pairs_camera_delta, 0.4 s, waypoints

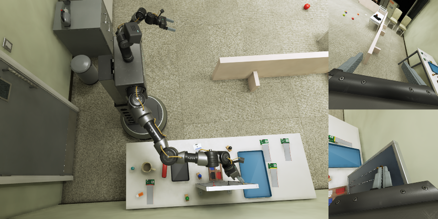R 463 423 1218, 65 72 24, -3 34 -94, 2. L 76 -709 1724, 92 13 38, 10 83 -54, 110. Base. Camera 1754, -2 -31 -95

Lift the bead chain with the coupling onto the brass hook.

R: position x=-3 y=+3 z=+12 rotation rx=+0.1 ry=+0.0 rz=+0.0 grip=-2 | L: position x=+0 y=+0 z=+0 | base forward=+0 left=+0 turn_left=+0.1
